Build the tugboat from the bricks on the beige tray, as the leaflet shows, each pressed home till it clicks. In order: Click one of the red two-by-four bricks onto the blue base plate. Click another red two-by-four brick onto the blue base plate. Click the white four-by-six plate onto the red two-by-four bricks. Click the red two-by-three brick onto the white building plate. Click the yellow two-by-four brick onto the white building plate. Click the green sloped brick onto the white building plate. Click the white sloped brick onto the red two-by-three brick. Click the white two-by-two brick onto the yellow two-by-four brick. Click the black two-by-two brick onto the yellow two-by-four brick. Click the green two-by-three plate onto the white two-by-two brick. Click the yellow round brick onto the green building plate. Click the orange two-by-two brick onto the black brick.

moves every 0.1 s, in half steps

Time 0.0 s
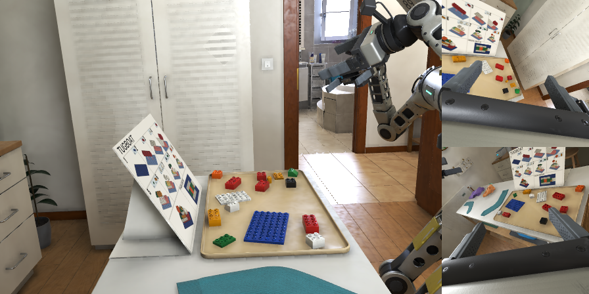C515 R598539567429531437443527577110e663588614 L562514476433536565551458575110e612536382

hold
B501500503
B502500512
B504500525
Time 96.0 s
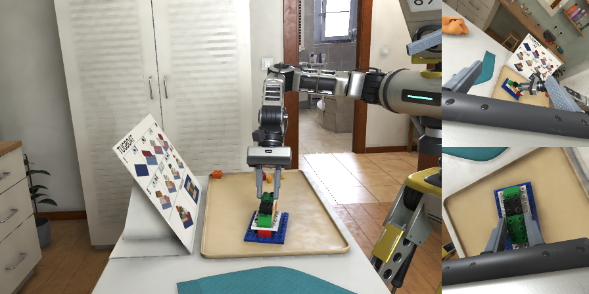C515 R524596473488587452403500524031e547530567 L586514414407536508491458590110e683536374

R500510500502500499500
R500504500
R500502500
R500500500
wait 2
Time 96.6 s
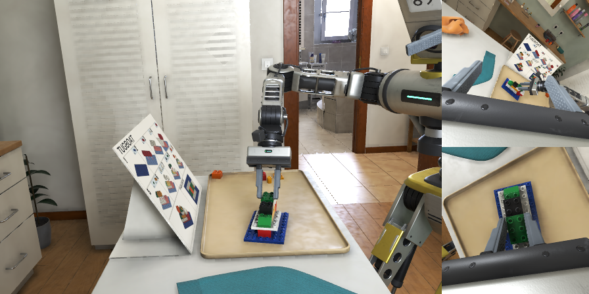C515 R524596473488587452403500524031e547530567 L585514414407536508491458590110e684536374

R500500500500500500516
hold
hold
hold
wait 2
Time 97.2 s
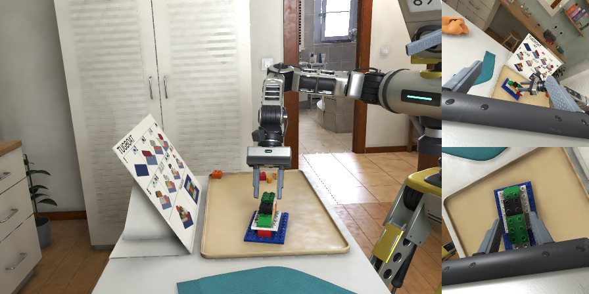C515 R524596473488587452403500524047e547530567 L585514414407536508491458590110e684536374

R500484507499500498492
R502468516497500500500
R504462535494500502500
R507468558491500502500
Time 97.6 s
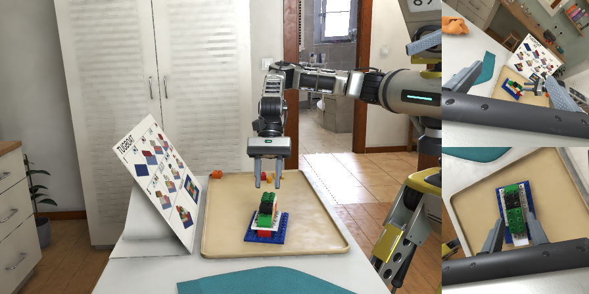C515 R525590479488585449403500524039e549528573 L585514414407536508491457590110e684536374

R509488581490500503500e539504591
R510506595487500503500
R511516600487500503500
R512520601487500503500
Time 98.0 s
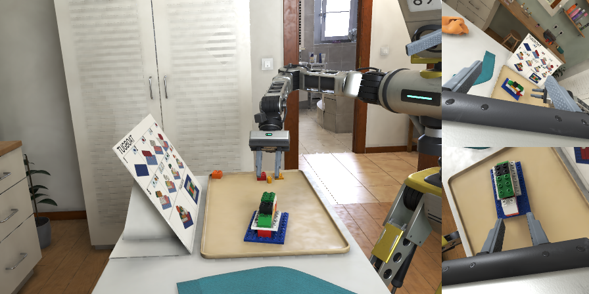C515 R528591500486580441403500524039e560532595 L585514414407536508491457590110e683536374

R511518600485500504500
R511518600485500504500
R512518601487500503500
R512518601487500503500
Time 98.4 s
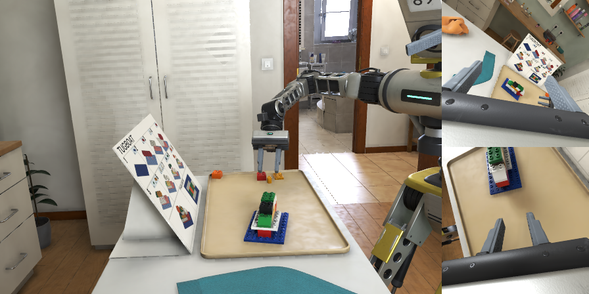C515 R531595522483572433403500524039e581539612 L585514414407536508491457590110e683536374

R511518600487500503500
R511520600487498503500
R511524593487498503500e575516523
R509528581488500504500e558520513
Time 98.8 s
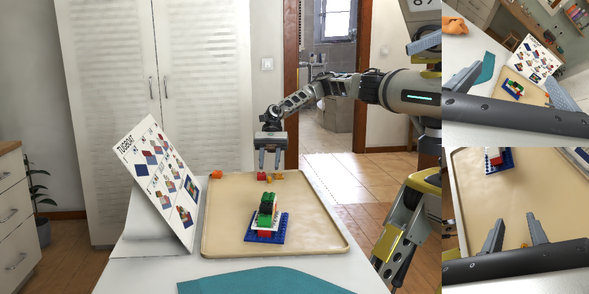C515 R533600543482564426403501524039e600543620 L585514414407536508491458590110e683536374

R505526556492500503500e535516506
R502522536496498501500
R501514517
R502508506500500500500
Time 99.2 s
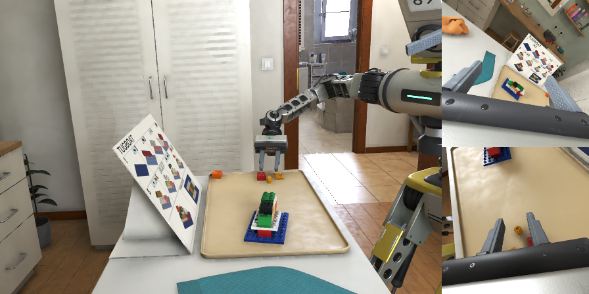C515 R534604550481561423403500524039e606545621 L585514414407536508491458590110e683536374

R500504500
R500502500
hold
hold
R502522499
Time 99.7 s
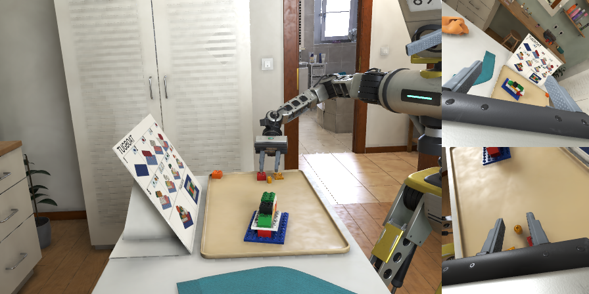C515 R534604550481562423403500524039e606545621 L585514414407536508491458590110e683536374

R502542499
R500532500
R500512500e489492499
R500504500
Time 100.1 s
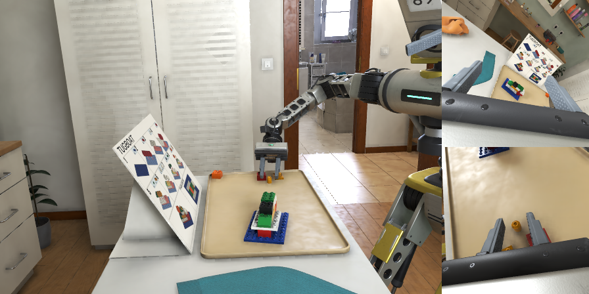C515 R534610550481561423403500524039e603544620 L585514414407536508491458590110e683536374

hold
hold
hold
R500500500500500500461
hold
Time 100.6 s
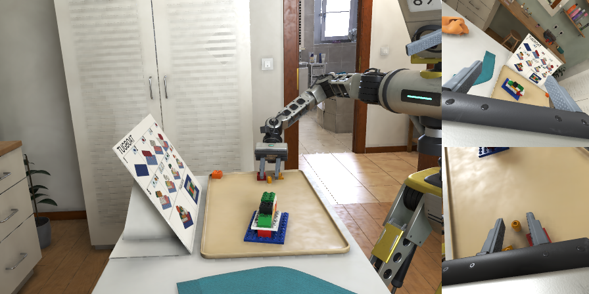C515 R534610550481562423403500524035e602544620 L585514414407536508491458590110e683536374

hold
hold
hold
hold
R500488497
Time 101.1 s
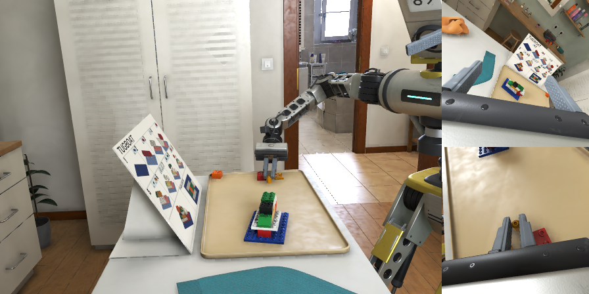C515 R534610550481562423403500524014e602544620 L585514414407536508491458590110e683536374

R500478490
R499468473
R495462451
R493464425
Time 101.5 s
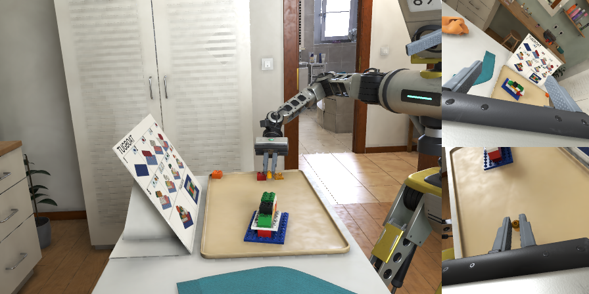C515 R533603542481562424403500524014e601543620 L585514414407536508491458590110e683536374

R492468408
R492470400
R493470399
R493470399
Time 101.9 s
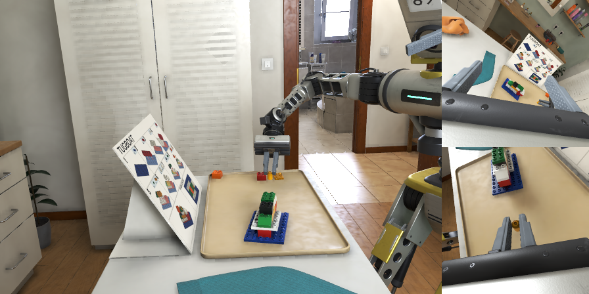C515 R531596520482562424403500524014e588541616 L585514414407536507491458590110e684536374

R490470399
R490470399e420482448 Le498500501
R492470400
R492470400
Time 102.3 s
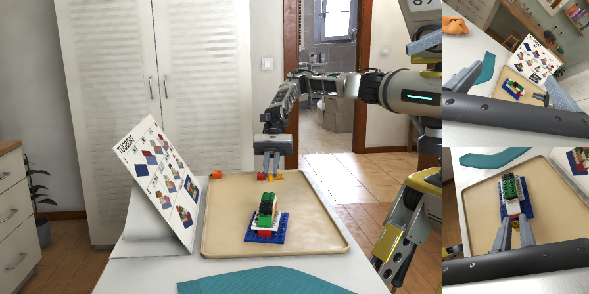C515 R529590497482562424403500523014e570538605 L585514414407536507491458590110e683536374

R493472402
R493480415
R494492434
R497502457
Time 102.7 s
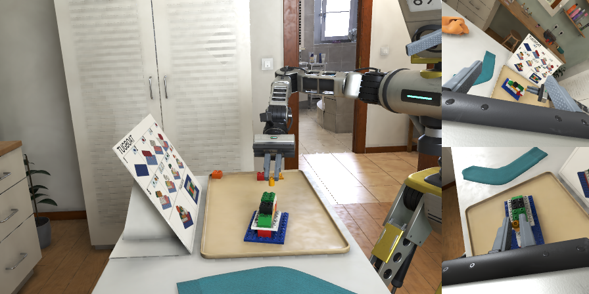C515 R528587480481562423403500524014e557534590 L585514414407536507491458590110e683536374

R499508478e487494480
R500510493
R499508498
hold
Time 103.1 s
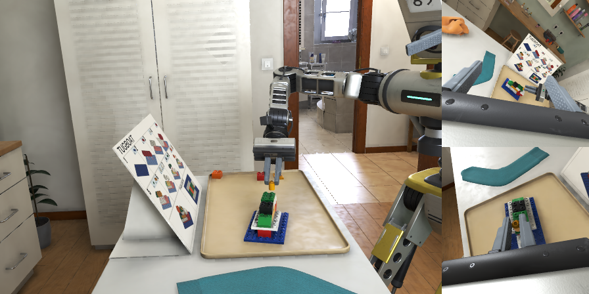C515 R527588478481561423403500524014e555534587 L585514414407536507491458590110e684536374

hold
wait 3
R500504500
R500508500
R500508500
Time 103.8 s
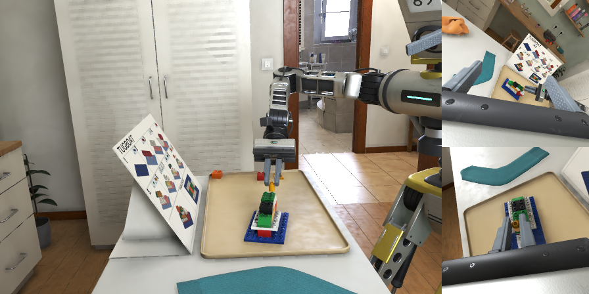C515 R527589478481562423403500524014e555534587 L585514414407536508491458590110e684536374

R501506502
R501506502
R500508500
R500508500502500499500
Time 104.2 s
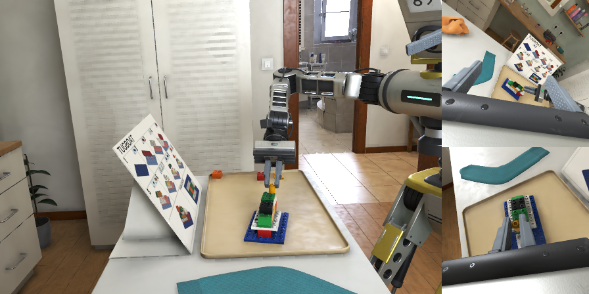C515 R528590478481561423403500524014e555535587 L585514414407536508491458590110e684536374

R500510500
R500512500
R500516500
hold
R500518500
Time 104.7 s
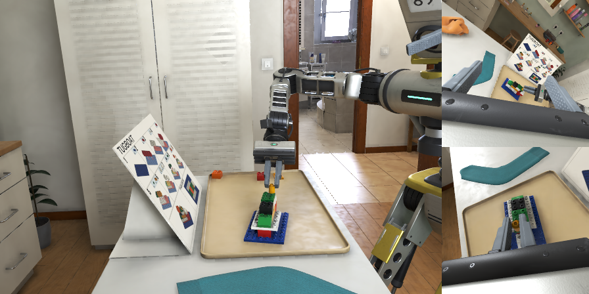C515 R528590478481561423403500524014e555535587 L585514414407536508491458590110e684536374

hold
hold
R500514500
R500512500
R500510500
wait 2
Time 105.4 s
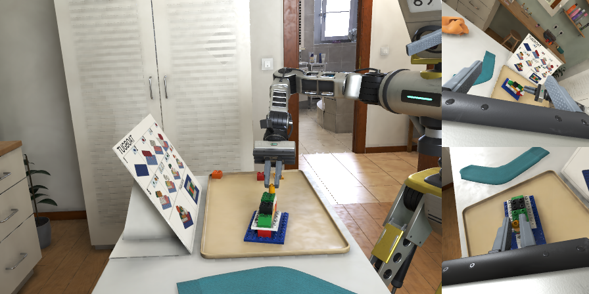C515 R527590478481561423403500524014e555535587 L585514414407536508491458590110e684536374

R500504500
R500500500
R502496499
hold
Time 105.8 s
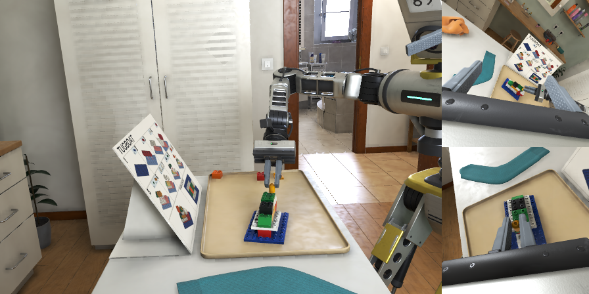C515 R528590478482562424403501524014e555534587 L585514414407536508491458590110e684536374

hold
R500504500
R500506500
R500508500
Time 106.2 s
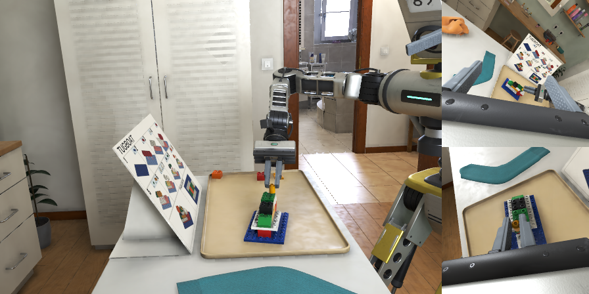C515 R528590478481562424403500524014e555535587 L585514414407536508491458590110e684536374

R500510500
R500510500
R500510500
R500510500
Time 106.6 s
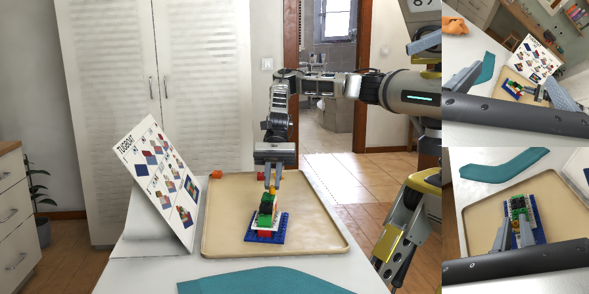C515 R528591478481562423403500524014e555535587 L585514414407536508491458590110e684536374

R500512500
R500514500
hold
R500512500503500498500
R500510500
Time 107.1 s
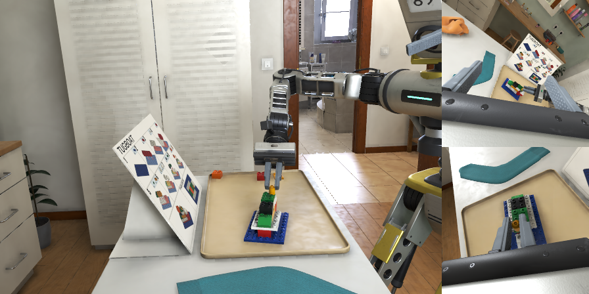C515 R528591478481561423403500524014e555535587 L585514414407536508491458590110e684536374

R500506500
R500504500502500499500
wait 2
R500504500500500500517
hold
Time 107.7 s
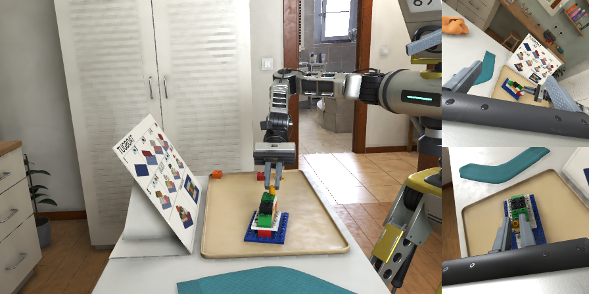C515 R528591478481562423403500524016e555535587 L585514414407536508491458590110e684536374

hold
hold
hold
hold
R496482505500502500522
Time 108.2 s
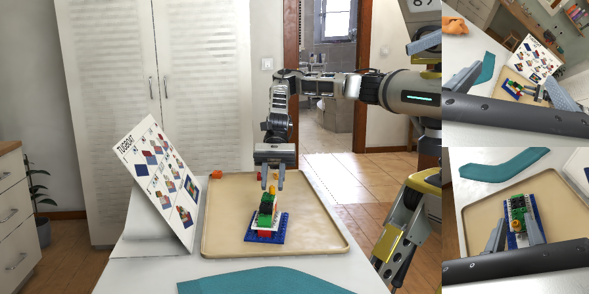C515 R528592478481562424403500524031e555536587 L585514414407536508491458590110e684536374

R493466513500508500500
R486462531502516499500
R477468545502522499500e525488536
R469484559500530500500e529498538
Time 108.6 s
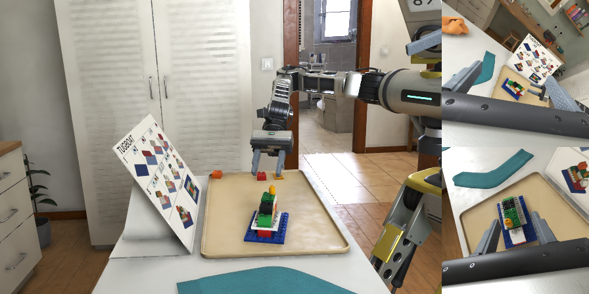C515 R524584486471562427407500537053e559533592 L585514414407536508491457590110e683536374

R465504570500536500500
R463514574502538499500
R464516575502538499500
R464516575503538500500
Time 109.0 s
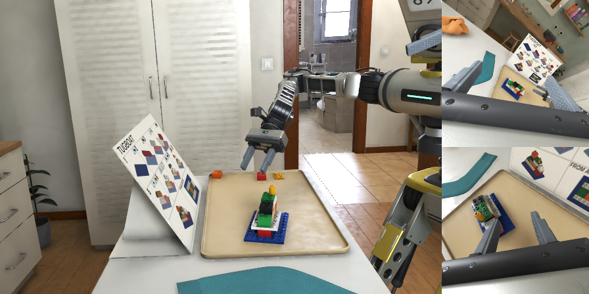C515 R516587503452563439422500562053e566537602 L585514414407536508491457590110e683536374

R463516576503538500500
R464516575502538499500
R466516577502538499500
R466514577500536500500
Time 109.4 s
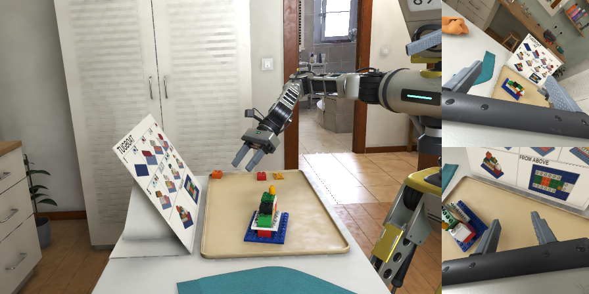C515 R508590520437564456442500582053e573539607 L585514414407536508491457590110e683536374

R466516577500536500500
R466516577502538499500
R467514576502538499500
R468514577502538499500
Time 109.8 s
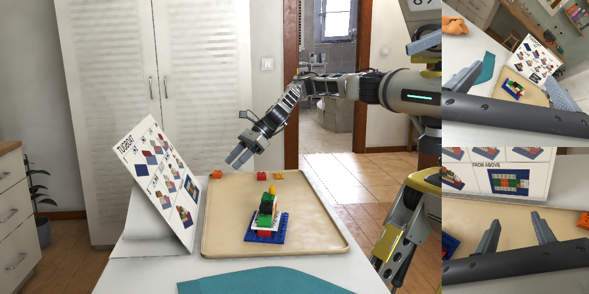C515 R501593537428564475468500595053e577540610 L585514414407536508491457590110e683536374

R470516579502538499500
R468516577500538500500
R468514577500538500500
R470514579500538497500
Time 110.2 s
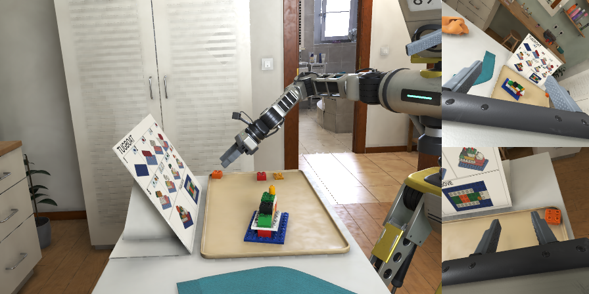C515 R495597554424565497496500600053e579541611 L585514414407536508491458590110e683536374

R471516578500538497500e493496498
R474522571502534499500e489498496
R476524564500530500500e487502493
R484524548500524500500e490502493
